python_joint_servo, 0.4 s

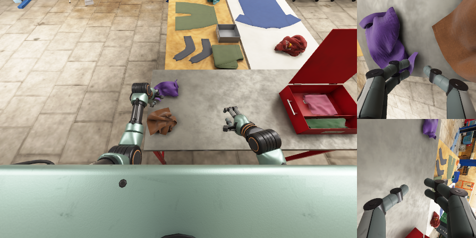R joints -32 21 138 14 -54 5, 420 -240 1071, 75 16 -64, 63 14 76, 30, tips 0 -24 145, 12 23 147, -12 23 146. L joints 18 -8 75 -2 -68 -13, 617 149 935, 43 -11 -90, -87 22 -44, 26, tips 0 22 146, 12 -21 147, -12 -20 146. Torso joints 896. Base. Head 0 63. Camera 116 -1 1637, 45 0 -89, 0 -100 0
right.servo_j([-0.552, 0.370, 2.407, 0.252, -0.940, 0.084])
right.gripper.move(0.030)
right.move_thumb(0.000, -0.024, 0.145)
right.move_index(0.012, 0.023, 0.147)
right.move_middle(-0.012, 0.023, 0.146)
left.servo_j([0.321, -0.148, 1.317, -0.041, -1.193, -0.225])
left.gripper.move(0.026)
left.move_thumb(0.000, 0.022, 0.146)
left.move_index(0.012, -0.021, 0.147)
left.move_middle(-0.012, -0.020, 0.146)
torso.move(0.896)
base.move(0.000, 0.000, 0.000)
head.move(0.001, 1.101)

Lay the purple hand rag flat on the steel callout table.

right.servo_j([-0.553, 0.371, 2.408, 0.252, -0.939, 0.085])
left.servo_j([0.370, -0.151, 1.233, -0.053, -1.177, -0.212])
left.move_middle(-0.012, -0.021, 0.147)
head.move(-0.001, 1.100)
